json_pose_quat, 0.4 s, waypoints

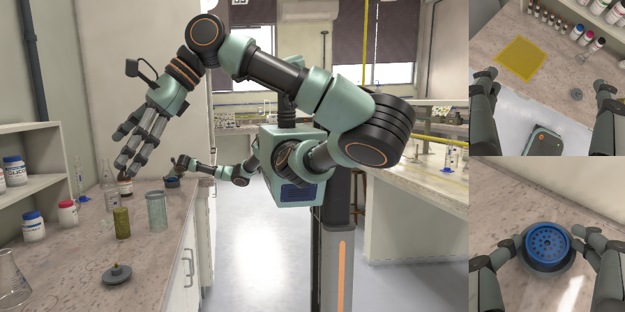R 598 -679 55, 44 -73 -53, -80 -58 14, 68, tips 0 -43 146, 12 41 146, -12 43 147. L 444 495 421, 67 12 -73, 39 -89 21, 126, tips 0 75 145, 12 -74 147, -12 -74 147. Base. Camera 267 990 493, -3 -98 -19, -100 4 -4
{"right": {"position": [0.598, -0.679, 0.055], "rotation": [0.273, 0.792, -0.369, 0.403], "gripper": 0.068, "thumb": [0.000, -0.043, 0.146], "index": [0.012, 0.041, 0.146], "middle": [-0.012, 0.043, 0.147]}, "left": {"position": [0.444, 0.495, 0.421], "rotation": [0.026, 0.902, 0.229, 0.365], "gripper": 0.126, "thumb": [0.000, 0.075, 0.145], "index": [0.012, -0.074, 0.147], "middle": [-0.012, -0.074, 0.147]}, "base": [0.000, 0.000, 0.000]}

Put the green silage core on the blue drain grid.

{"right": {"position": [0.597, -0.676, 0.064], "gripper": 0.070, "thumb": [0.000, -0.044, 0.146], "index": [0.012, 0.043, 0.146], "middle": [-0.012, 0.044, 0.147]}, "left": {"position": [0.443, 0.495, 0.421]}}
